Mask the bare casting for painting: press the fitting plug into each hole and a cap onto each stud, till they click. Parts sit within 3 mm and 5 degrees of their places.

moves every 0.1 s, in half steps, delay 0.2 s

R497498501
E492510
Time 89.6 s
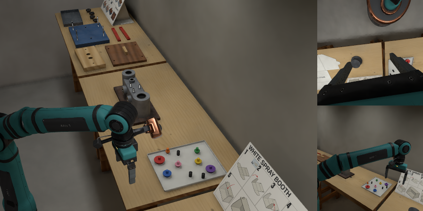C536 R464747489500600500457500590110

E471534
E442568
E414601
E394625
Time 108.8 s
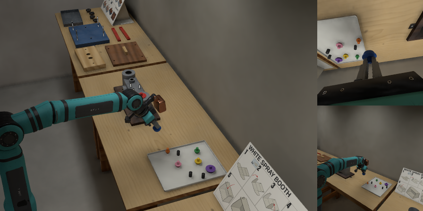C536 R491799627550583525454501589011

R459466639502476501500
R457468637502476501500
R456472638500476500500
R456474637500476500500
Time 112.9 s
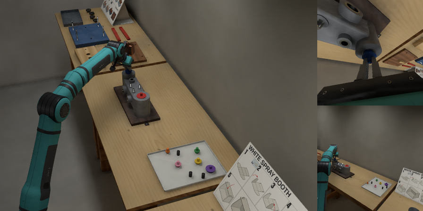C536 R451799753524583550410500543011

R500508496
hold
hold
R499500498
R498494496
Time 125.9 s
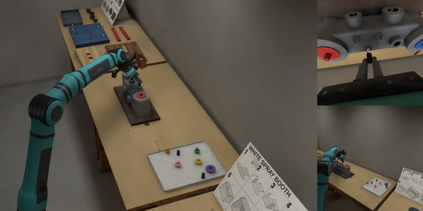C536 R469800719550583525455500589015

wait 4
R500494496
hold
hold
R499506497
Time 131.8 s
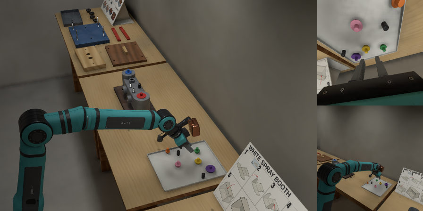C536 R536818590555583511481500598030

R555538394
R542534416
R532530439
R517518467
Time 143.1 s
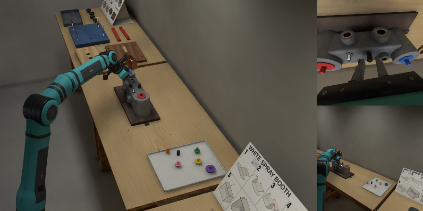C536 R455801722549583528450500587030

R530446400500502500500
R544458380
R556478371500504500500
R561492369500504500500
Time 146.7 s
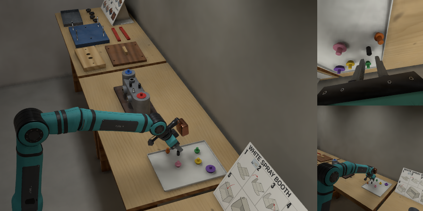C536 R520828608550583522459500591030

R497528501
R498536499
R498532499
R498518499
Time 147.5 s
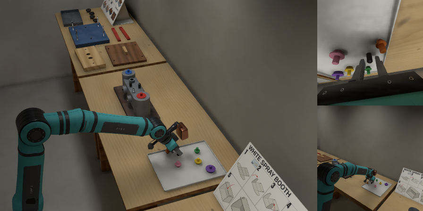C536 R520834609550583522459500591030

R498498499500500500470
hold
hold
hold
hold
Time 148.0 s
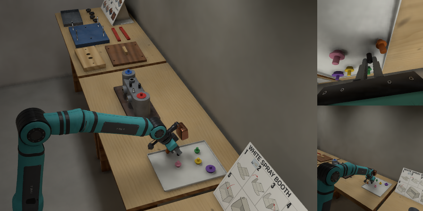C536 R520834609550583522459500591015

hold
R498476499
R497454503
R485424519
R471408542
R457402566500498500500
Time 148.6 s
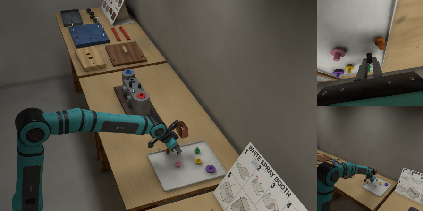C536 R520829609550584522459500591015

R447402584500496500500
R440408596500490500500
R436414603502484501500
R431420609502480501500
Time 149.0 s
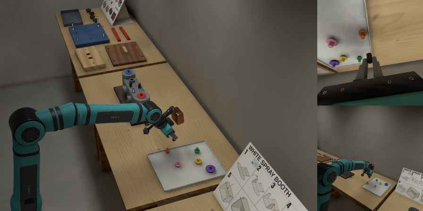C536 R511812623550583523457501590015

R431426613502478501500
R427432615500476500500
R427438617500476500500
R427444619502474501500
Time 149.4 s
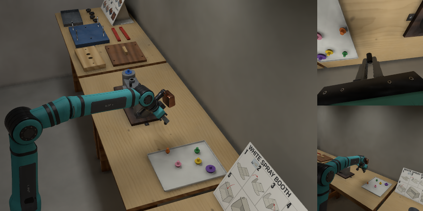C536 R500801641547584529446501584015

R425450621502474501500
R426456622503474500500
R425462624503474500500
R424466627503474500500
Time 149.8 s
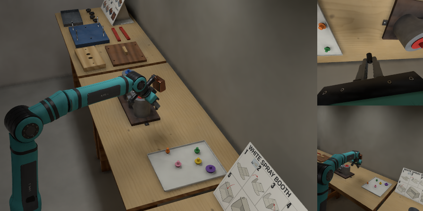C536 R488793661542584535435501576015

R423472627502474501500
R423480628501474501500
R424488628501474501500
R424498627500476500500
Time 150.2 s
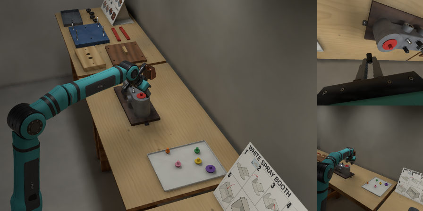C536 R478789679538583540426500568015

R425508625500478500500
R430524617501480502500
R438536604503484500500
R456544576
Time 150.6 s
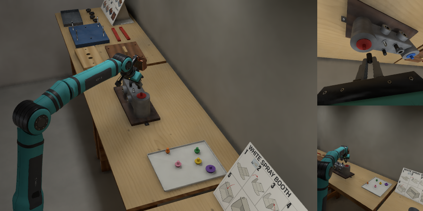C536 R465791701532584545418501557015

R471542546
R485530522
hold
hold
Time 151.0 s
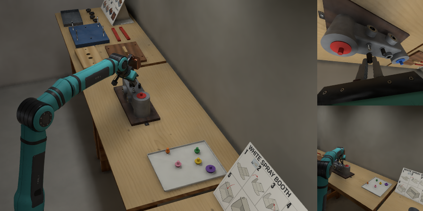C536 R460798710530583546416500555015

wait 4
R500496496
hold
hold
R500502496
R500506496
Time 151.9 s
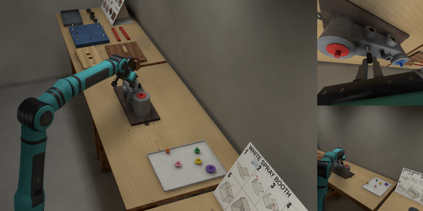C536 R460798710530583546416500554015

R500512496
R500512496
hold
hold
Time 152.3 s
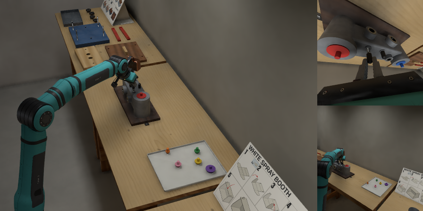C536 R460800709530583546416500554015

hold
hold
R499506498
R499516498
R499524498
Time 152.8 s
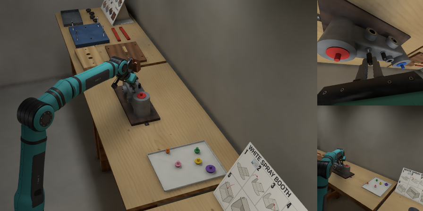C536 R460801709530583547416500554015

R500526496
R500520496
R500512496
hold
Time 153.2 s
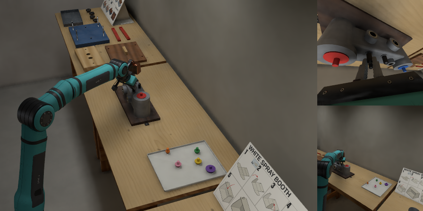C536 R460805709530583547416500554015

hold
R500500496
R500494496
hold
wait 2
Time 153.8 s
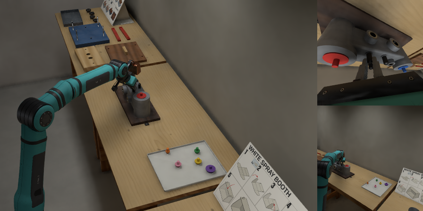C536 R460805709530583547416500554015

R500492496500500500515
hold
hold
R499496498
hold
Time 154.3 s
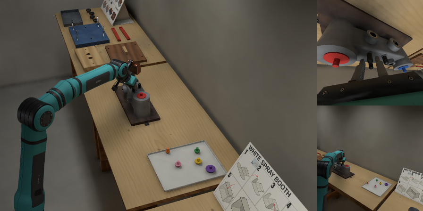C536 R460804709530583547416500554030

hold
hold
R496478493
R494458483
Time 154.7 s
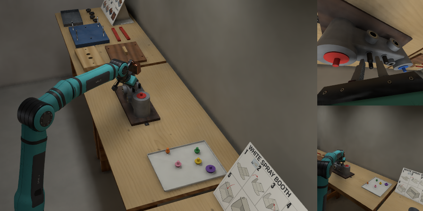C536 R460804709530583546416500554030

R498440456500502500500
R507436426500506500500
R522452398500514500500
R537470378500520500500
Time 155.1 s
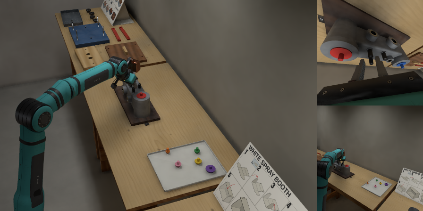C536 R461796702531583546417500556030

R547492368500526500500
R554506364500528500500
R557516366500530500500
R560524367499532498500
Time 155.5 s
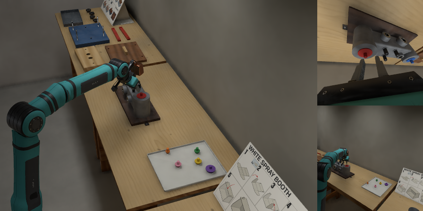C536 R467794685536583542424499565030

R563530368499532499500
R566536371499532499500
R566538371499532499500
R566542373498532499500
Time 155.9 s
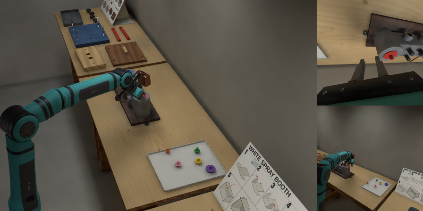C536 R477799664543583536436499577030

R567544375498530499500
R567548376500526500500
R567550379500520500500
R567554382500514500500
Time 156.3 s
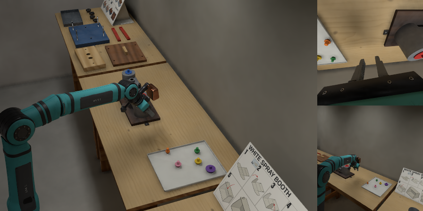C536 R489807642548583528451499587030

R566558384498508499500
R566560388
R560562396
R554562406
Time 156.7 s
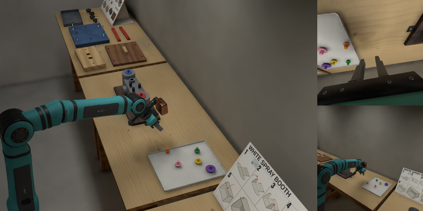C536 R500817624549583526455499589030

R541556429
R527546451
R514530473
hold
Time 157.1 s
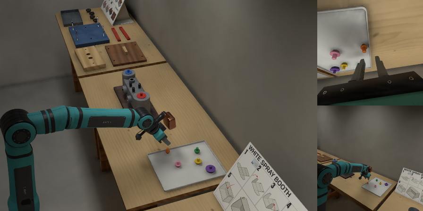C536 R506826612549583525455500589030

hold
hold
hold
hold
hold
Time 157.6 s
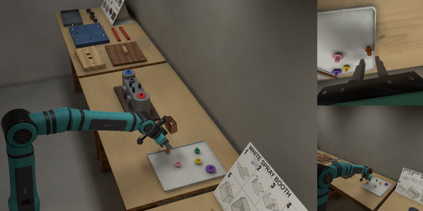C536 R507827612550583525455500589030

R497498501
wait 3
R498514499
R498528499
R498536499
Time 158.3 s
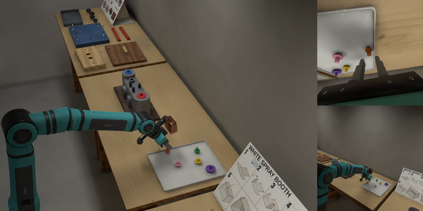C536 R507828612550583525455500589030

R498532499
hold
R498508499
hold
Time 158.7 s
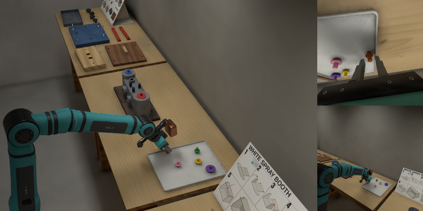C536 R507833612550583525455500589030

hold
hold
R498498499500500500470
hold
hold
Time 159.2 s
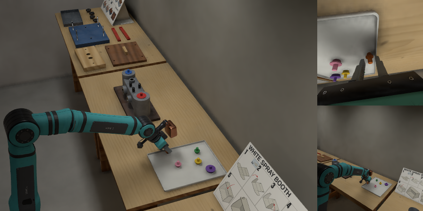C536 R507834612550583525455500589026

hold
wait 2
R498478499
R498456504
R492428521
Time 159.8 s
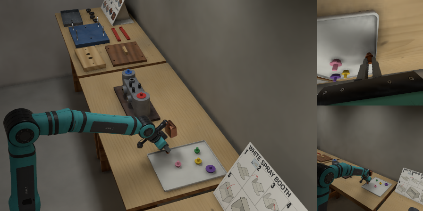C536 R507833612550583525455500589011

R485412544
R476408571
R469408592501496498500
R464416607501492498500
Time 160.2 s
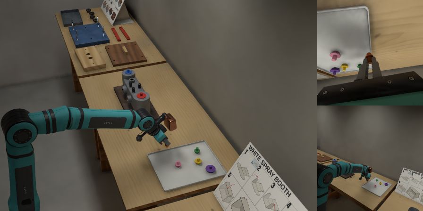C536 R504820619550583525455500589011

R460422614501486498500
R456430619502482501500
R455434621502478501500
R451440624502478501500
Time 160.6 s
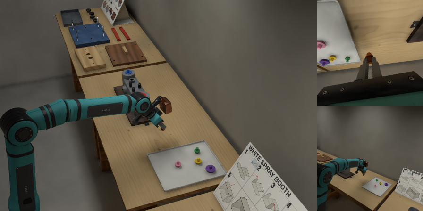C536 R499809635549583527450501587011

R451444625502476501500
R448446626502476501500
R448448625502476501500
R447452626500476500500
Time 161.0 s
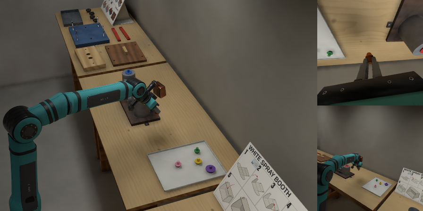C536 R492800655544583533440500580011

R446456626500474500500
R444460629500474500500
R444462628503474500500
R442466629503476500500
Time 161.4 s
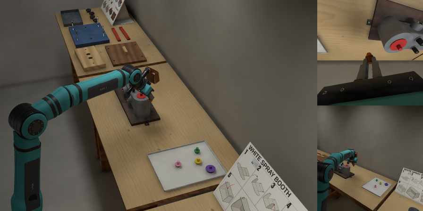C536 R482792678539583539428501570011

R443468630503476500500
R443474629501476502500
R443480629501476502500
R441484628501478502500
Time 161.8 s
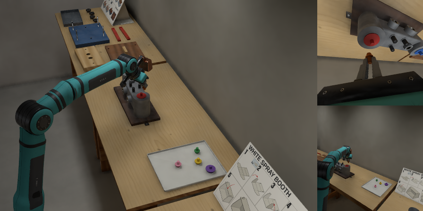C536 R473788700533583544420501559011

R440492629502480499500
R439502628502484499500
R441516624502486499500
R447534611
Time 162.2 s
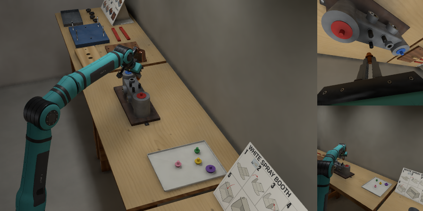C536 R464787721528583547414501551011

R456552592
R468556561
R481552536
R491534512
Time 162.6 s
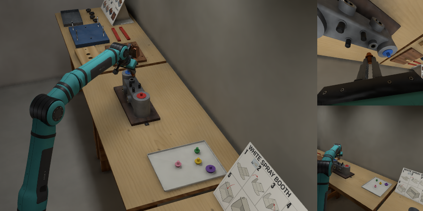C536 R457795735527583548412501548011

hold
hold
hold
hold
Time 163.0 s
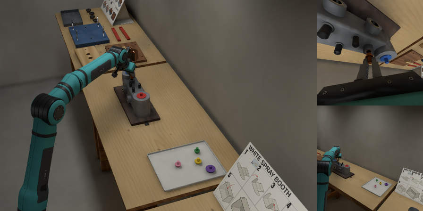C536 R456799736527583549412500548011

R499496498
hold
hold
R500494496
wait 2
R499500498
R499506498
R499514498
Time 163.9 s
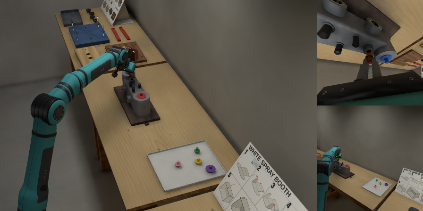C536 R457799736527583549412500548011

R498516496
R498520496
R498520496
R499516498
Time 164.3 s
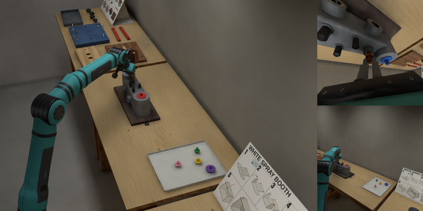C536 R456801736527583549412500548011

R499508498
hold
hold
R499498498
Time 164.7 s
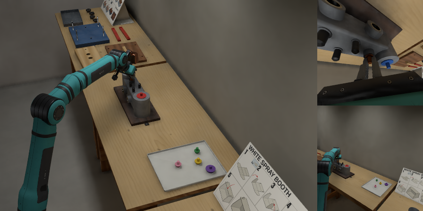C536 R456803736527583549412500548011

R499492498
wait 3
R499492498500500500519
hold
hold
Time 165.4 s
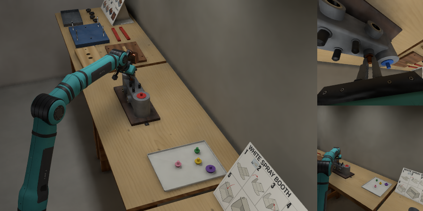C536 R456803736527583548412500548022

hold
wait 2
R498476492
R498458483
R510440460
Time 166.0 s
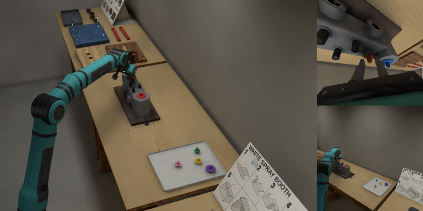C536 R456802736527583548412500548030

R528436435
R550448409496504502500
R566464391491508505500
R573484380485512510500
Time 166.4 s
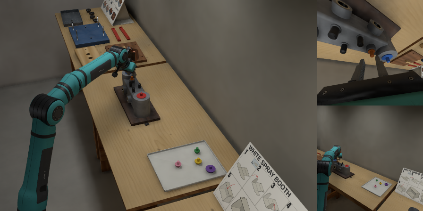C536 R460793728527583548412500548030

R577498376482514513500
R576504374480516514500
R577510373478518514500
R575514373476520515500
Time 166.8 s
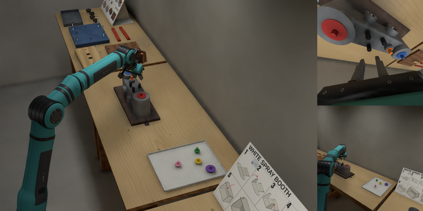C536 R472792709525589539416499554030

R576518373475522517500
R575520375474522519500
R575524374475522520500
R575526374475522520500
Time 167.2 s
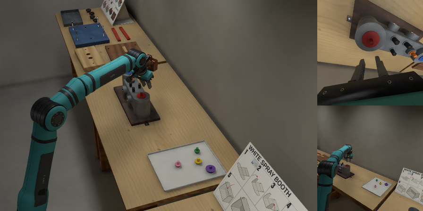C536 R484795689520595525423499563030

R573526373476522521500
R573526373475522523500
R573528375476522524500
R572532375476524525500
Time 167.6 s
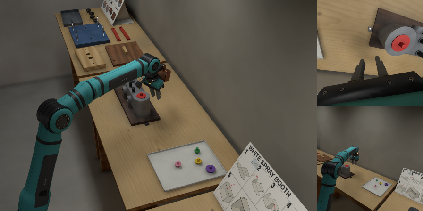C536 R495799672512599512430499571030

R570532377479524524500
R569532378479522524500
R570532379480522525500
R570534378483522527500
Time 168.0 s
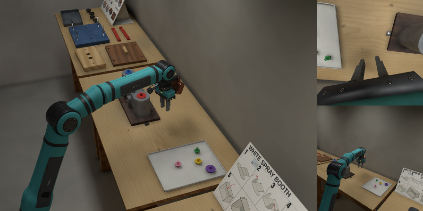C536 R506804653499600500440500580030

R570536378483522527500
R568536380483520527500
R568538382485520526500
R566538383486520524500
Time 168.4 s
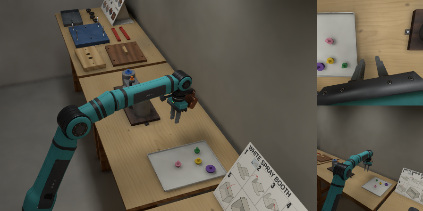C536 R519811631482598491451499587030

R566540383487520525500
R565542382488518525500
R566542385489516524500
R561544391491514522500
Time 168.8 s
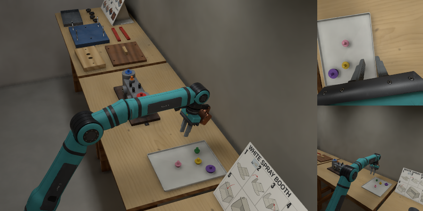C536 R528816615469594487460499592030

R554542401493512519500
R542536422493508512500
R531530443
R517518468497502501500
